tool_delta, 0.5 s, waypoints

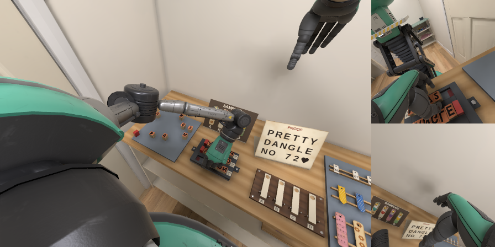R 281 164 376, 0 100 0, 60 0 80, 96, tips 15 -12 123, 21 106 124, 4 106 125, -13 107 122, -28 104 102. L 72 545 284, -21 97 10, 50 2 86, 24, tips 15 -19 124, 15 -74 125, 6 -43 71, -10 -41 61, -21 -39 55. Base. Head 37 46. Camera 1389, -2 74 67, 100 3 0

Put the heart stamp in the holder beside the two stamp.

R500500500 L523500466502499491502t500501500i500500500m500499503r500501505l501501503 B500500500
